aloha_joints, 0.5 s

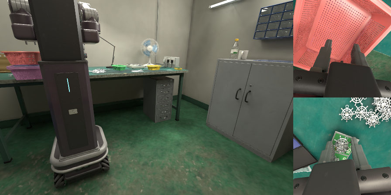R joints -8 63 18 68 3 33 63, 518 -120 819, -5 2 -100, -84 -54 3, 36. L joints 12 11 18 129 0 22 0, 326 245 1014, -1 0 -100, 20 -98 0, 42. Torso joints 776. Base. Camera -1108 -65 963, 84 -43 -32, -45 -89 2
[0.206, 0.197, 0.317, 2.247, -0.003, 0.391, -0.007, 0.45, -0.137, 1.105, 0.317, 1.190, 0.044, 0.571, 1.095, 0.38, 0.776, 0.000, 0.000, 0.000]

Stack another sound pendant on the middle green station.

[0.206, 0.198, 0.317, 2.246, -0.002, 0.391, -0.008, 0.45, -0.248, 1.085, 0.343, 1.199, 0.026, 0.538, 0.277, 0.33, 0.776, 0.000, 0.000, 0.000]
